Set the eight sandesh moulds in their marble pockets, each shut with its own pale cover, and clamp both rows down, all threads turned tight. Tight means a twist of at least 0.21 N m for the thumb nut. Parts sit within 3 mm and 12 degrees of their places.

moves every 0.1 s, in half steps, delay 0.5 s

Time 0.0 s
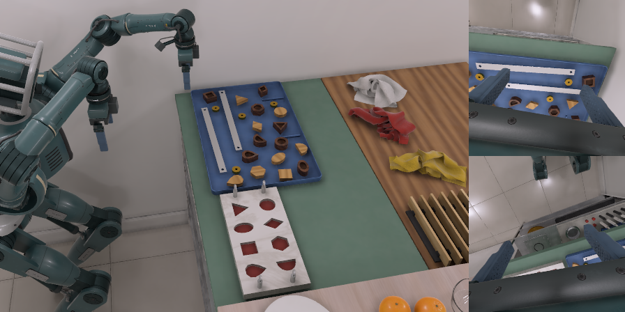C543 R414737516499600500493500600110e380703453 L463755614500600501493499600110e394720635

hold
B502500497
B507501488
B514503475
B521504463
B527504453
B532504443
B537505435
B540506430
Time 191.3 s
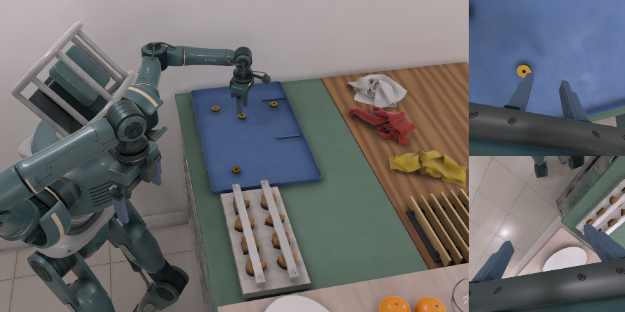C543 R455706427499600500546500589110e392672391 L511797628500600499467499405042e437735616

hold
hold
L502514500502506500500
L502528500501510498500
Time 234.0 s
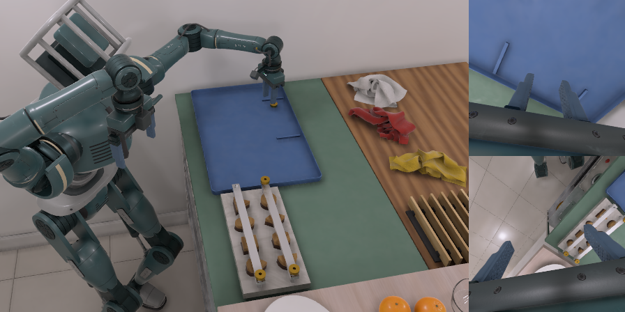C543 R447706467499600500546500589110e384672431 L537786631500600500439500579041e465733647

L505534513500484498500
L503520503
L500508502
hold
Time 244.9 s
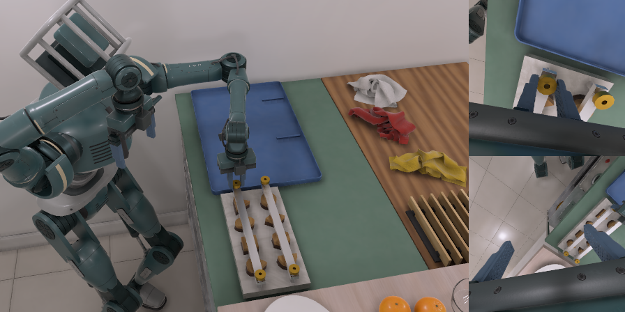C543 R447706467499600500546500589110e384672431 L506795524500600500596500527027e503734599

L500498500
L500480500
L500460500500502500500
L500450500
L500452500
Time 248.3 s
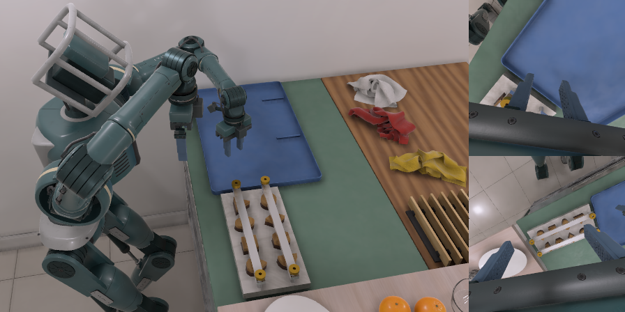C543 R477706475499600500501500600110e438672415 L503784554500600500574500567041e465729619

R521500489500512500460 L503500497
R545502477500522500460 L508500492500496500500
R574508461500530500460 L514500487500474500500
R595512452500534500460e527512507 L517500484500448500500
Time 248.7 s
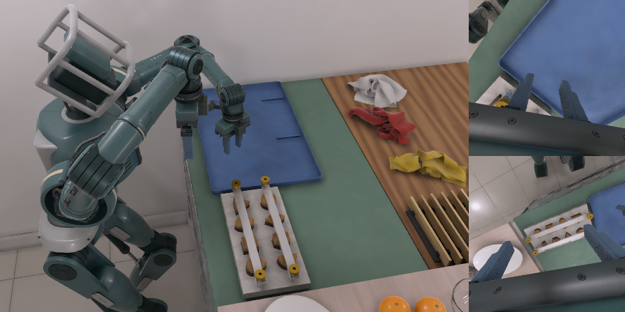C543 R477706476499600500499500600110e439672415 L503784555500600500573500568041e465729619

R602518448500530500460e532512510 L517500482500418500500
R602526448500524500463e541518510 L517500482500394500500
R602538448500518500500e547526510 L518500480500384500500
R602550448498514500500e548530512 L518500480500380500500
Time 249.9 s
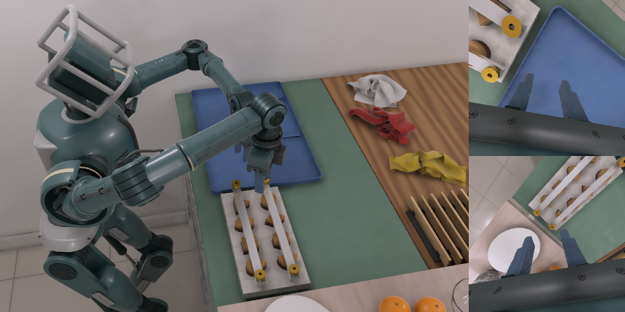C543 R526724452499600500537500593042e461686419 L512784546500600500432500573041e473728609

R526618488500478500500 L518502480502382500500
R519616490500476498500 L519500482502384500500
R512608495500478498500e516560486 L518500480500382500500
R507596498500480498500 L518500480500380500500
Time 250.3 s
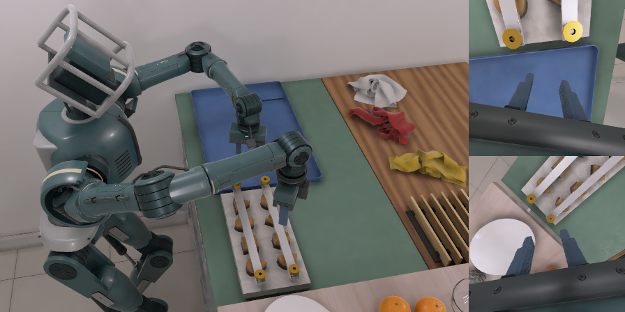C543 R538746445499600500530500595042e469698418 L516784542500600500400500493041e476727604

R504570499499488498500 L517502482500382500500
R502548499498494500500 L517502482502382499500
R500524500 L517502482502382500500
R500508500 L520502480500382500500
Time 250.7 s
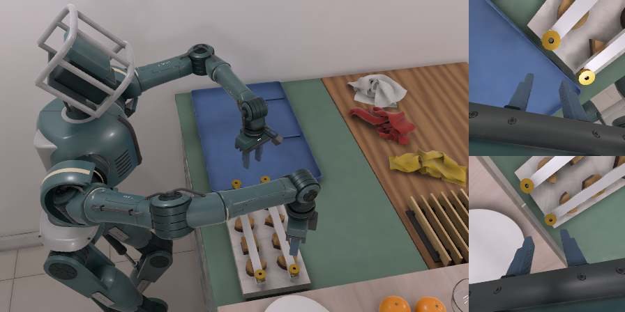C543 R543772443500600500514500599042e474711415 L520784538499600500442500419041e478726599

L520502480500382500500
L517502482500384500500
L515502481500392500500
L514504485502408500500
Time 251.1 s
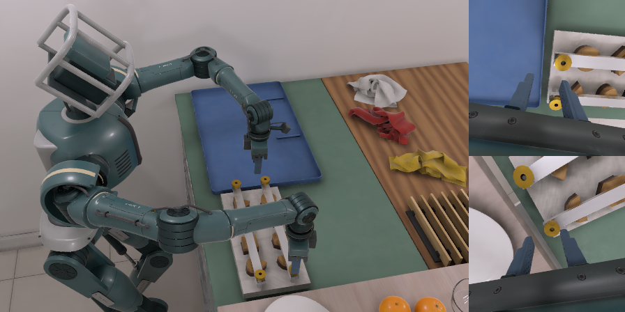C543 R544786443500600500505500600042e476716415 L523785533500600500526500403041e480726593

L509504488502440500500
L506506493500470500500
hold
hold
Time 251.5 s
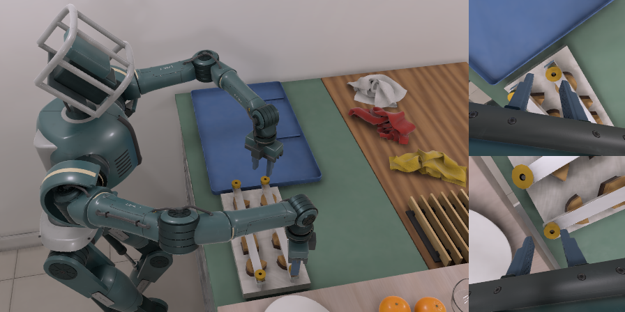C543 R544786443500600500505500600042e475716415 L527785529500600500590500457041e482726588

hold
R504512507 L500512506
R506526516502500500500 L501526513500500498500e498504510
R505536514 L501534513
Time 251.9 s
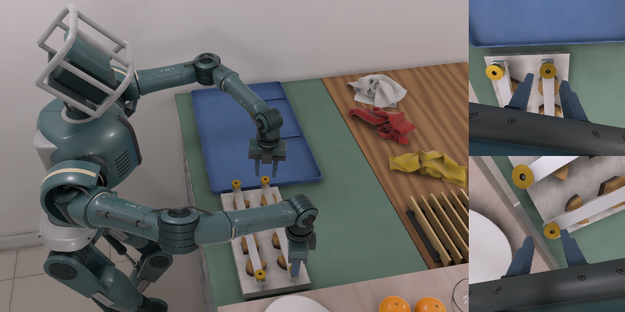C543 R544786443500600500505500600042e475716415 L529786527500600500600500494041e483726585

R501536504 L501534504
R500530500 L500530500
R500522500 L500520500
R500510500 L500510500
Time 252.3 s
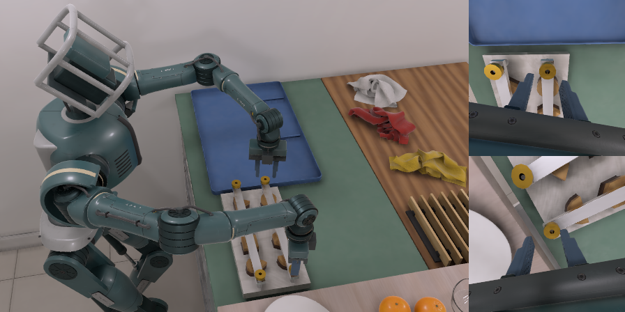C543 R545787444500600500505500600042e477718416 L529788528500600500600500494041e483727587

hold
hold
R500500500
R500500500500500500474 L500500500500500500475
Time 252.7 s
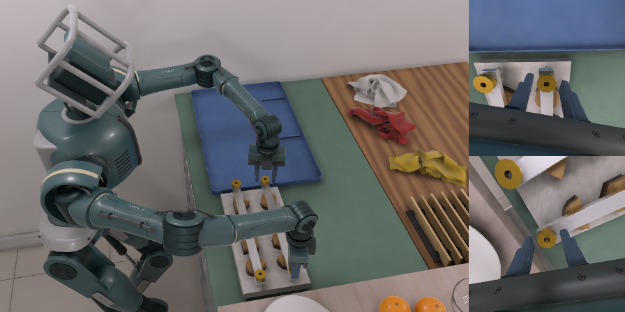C543 R545794445500600501506499600042e477721417 L529795529501600500600499494041e483729587

hold
hold
hold
hold
hold
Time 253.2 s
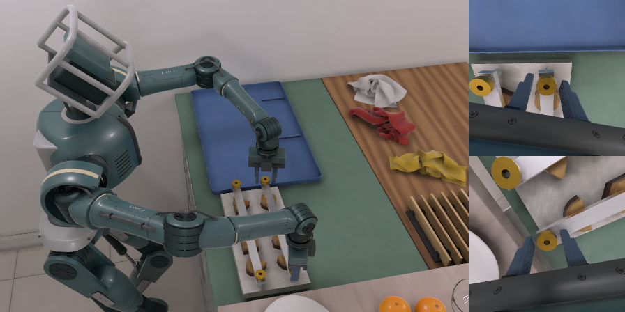C543 R545795445500600500505500600039e477721417 L529795529501600500600499494038e483730587

R500500500500508500500 L502498500500506500500
R500500500500546500500 L502500500500544500500
R500500500500588500500 L502500500500586500500
R500500500500610500500e500486506 L502500500500608500500
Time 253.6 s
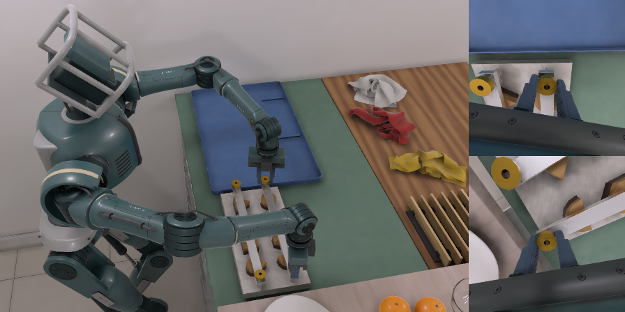C543 R545795445500600501505499600027e477721417 L529795529501600500600499494027e483730587

R500500500500612500500 L502500500500610500500
R500500500500614500500e500500500 L502500500500610500500
R500500500500614500500 L502500500500610500500
R500500500500614500500 L502500500500610500500
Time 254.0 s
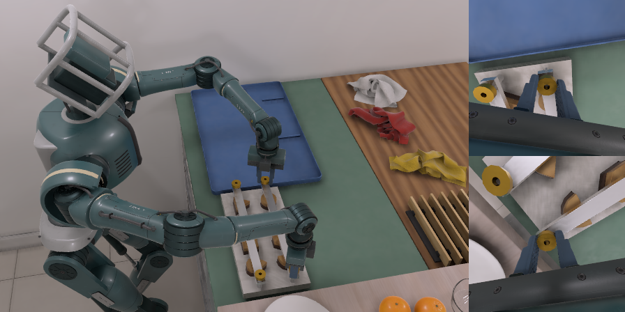C543 R545795445500600500548500588027e478721417 L529795529500600500588500453027e483730587

R500500500500612500500e502500500 L502500500500610498500
R500500500500614500500 L502500500500612498500
R500500500500614500500 L502500500500610500500
R500500500500614500500 L502500500500610500500
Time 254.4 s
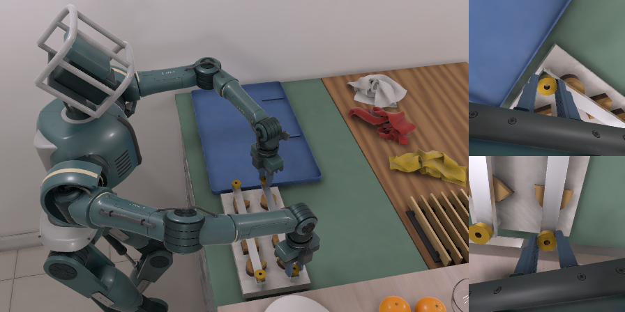C543 R545795445500600500595500533027e478720418 L529795529500600500535500406027e483731587

R500500500500614500500e502506499 L502500500500610498500
R500500500500614500500 L502500500500610498500
R500500500502614500500 L502500500500610500500
R500500500500612500500e502502500 L502500500500610500500
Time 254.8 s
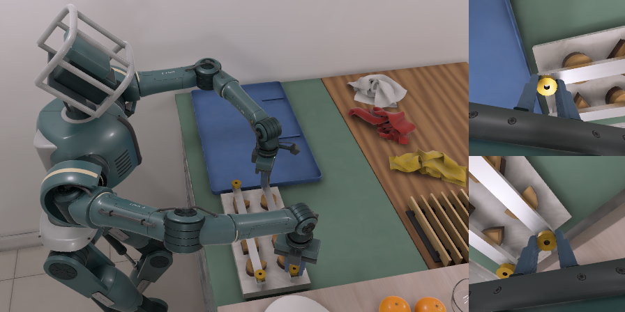C543 R545795445500600500587500451027e478719418 L529796529500600500456500410027e483732587

R500500500500614500500 L502500500500610498500
R500500500502614500500 L502500500500610500500
R500500500500614500500e499502498 L502500500500610500500e498494501
R500500500500614500500 L502500500499612498500
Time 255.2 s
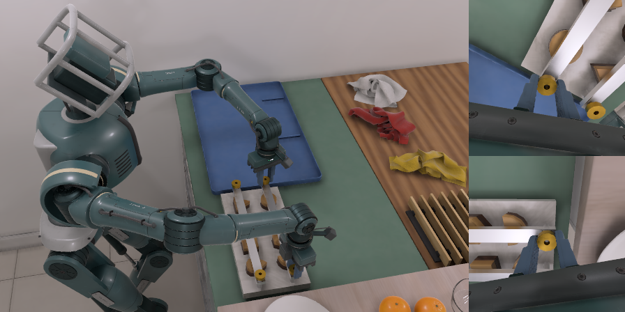C543 R545795445500600500521501402027e478719418 L529796529500600500404500471027e483733587

R500500500500614500500 L502500500500612500500
R500500500500614500500 L502500500500610500500
R500500500500614500500e499506496 L502500500498610500500
R500500500500614500500 L502500500500612500500
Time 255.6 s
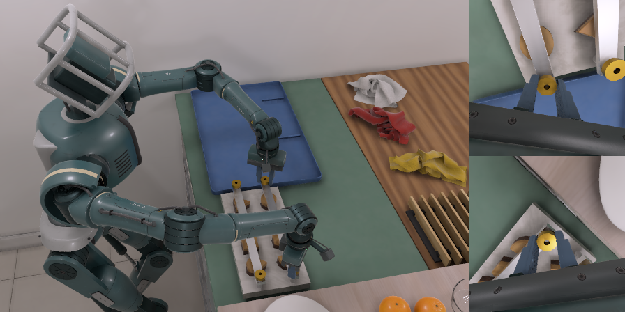C543 R545795445500600500441500419027e478720418 L529796529500600500413500550027e483733587

R500500500500614500500 L502500500500610500500
R500500500500614500500 L502500500498610500500
R500500500500606500500 L502500500500602500500
R500500500500568500500 L502500500500566500500
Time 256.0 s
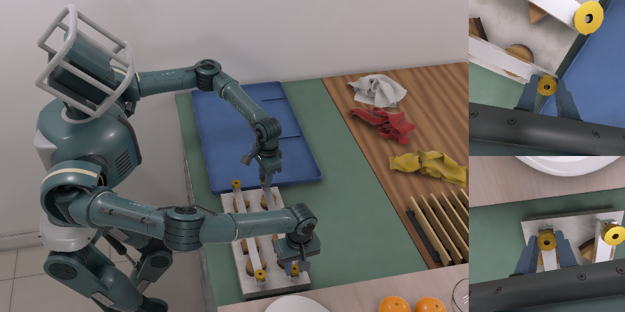C543 R545795445500600500400500491027e478720418 L529796529500600500478500598027e483733587

hold
hold
R500500500500500500500 L502500500498500500500
hold
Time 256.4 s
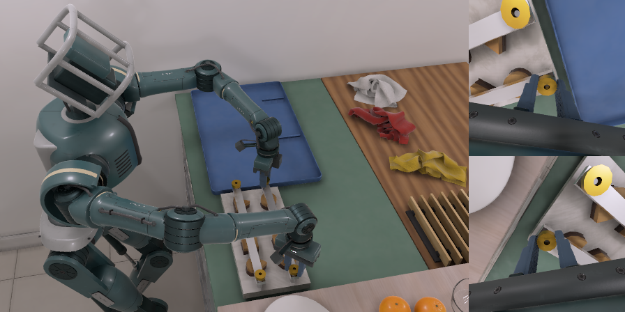C543 R545795445500600500426500567027e478719418 L529796529500600500554500584027e483734587

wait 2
R500500500500500500510 L502500499500498500510
hold
L500500500
hold
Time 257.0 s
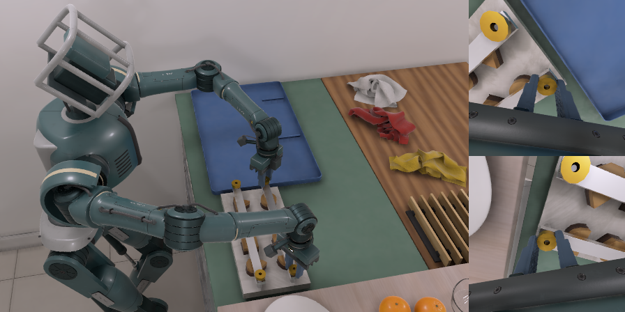C543 R545795445500600500433500574027e478718419 L529796529500600500563500577027e483734587

R500500500500474500500 L498500500498476500500
R500500500500430500500 L498500500500430500500
R500500500500400500500 L500500500500398500500
R500500500500388500500 L500500500500388500500
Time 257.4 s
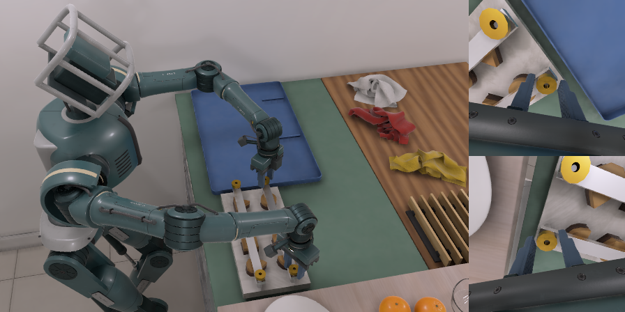C543 R545795445500600500433500575037e478718419 L530796529500600500563500578037e483734587

R500500498500386500500e497506495 L500500500500388500500e500492498
R500500498500388500500 L500500500500388500500
R500500500500386500500 L500500500500386500500
R500502500500388500500 L500500500500386500500
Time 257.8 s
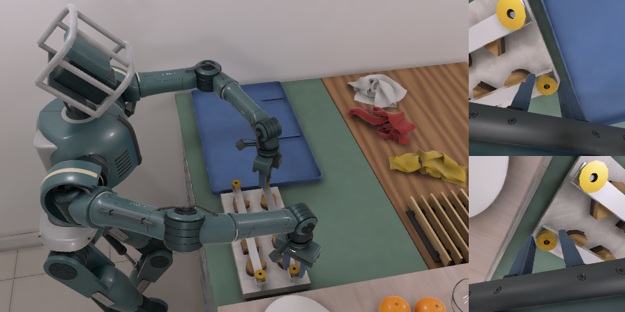C543 R545795445500600501408500539037e478720418 L529796529501600500523500597037e483734587

R500500500500386500500 L500500500500386500500
R500500500500386500500 L500500500500388500500
R500500500500386500500 L500500500500386500500
R502500499500386498500 L500500500500386500500
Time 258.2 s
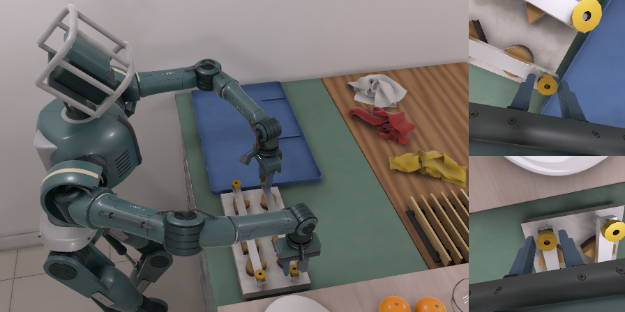C543 R545795445499600501415500447037e478722417 L529796529501600500435500576037e483733587

R500500500500386498500 L500500500500386500500
R500502500498386500500e500502500 L500498500500386500500
R500500500498388500500 L500500500500388500500
R500498500500388500500 L500500500500386500500
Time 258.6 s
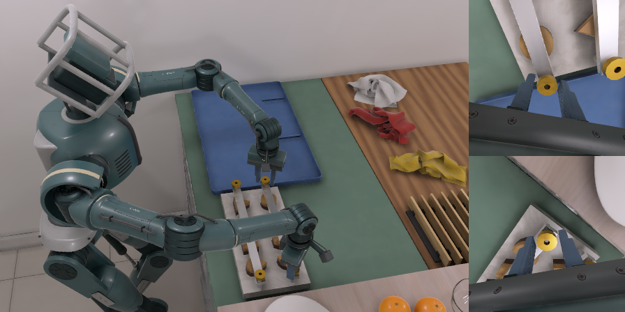C543 R545795445499600500473500404037e477724416 L529796529501600501401501512037e483733587

R498500500500386500500 L500500500500386500500e500490498
R500500500500386500500 L500500500500386500500
R502500500500386500500 L500500500500386500500
R502502500500386500500 L498500500500386502500
